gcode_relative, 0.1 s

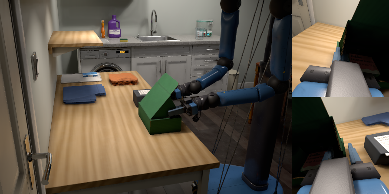R 550 -76 103, 98 -1 -20, -2 -100 -1, 48. L 553 141 103, 98 0 -20, 1 -100 1, 6. Base. Camera 983 1282 626, -24 -91 -34, -97 25 1

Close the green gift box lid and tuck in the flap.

T1 G91 G1 X-10.9 Y0.1 Z4.2 A-0.7 B0.3 C-0.2 S48.3
T2 G91 G1 X0.0 Y0.0 Z0.0 A0.0 B0.0 C0.0 S0.4
